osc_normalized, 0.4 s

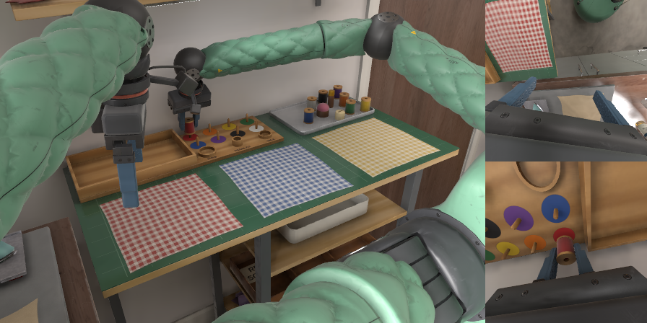R 882 192 56, 34 0 -94, 1 100 0, 31. L 378 470 253, 3 7 -100, -94 34 0, 110. Base. Camera -142 564 574, 75 -40 -52, -49 -87 -4

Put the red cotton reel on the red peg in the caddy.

[-0.003, 0.003, -0.056, 0.000, 0.000, 0.000, 0.51, 0.000, 0.000, 0.000, 0.000, 0.000, 0.000, -1.00, 0.000, 0.000, 0.000]
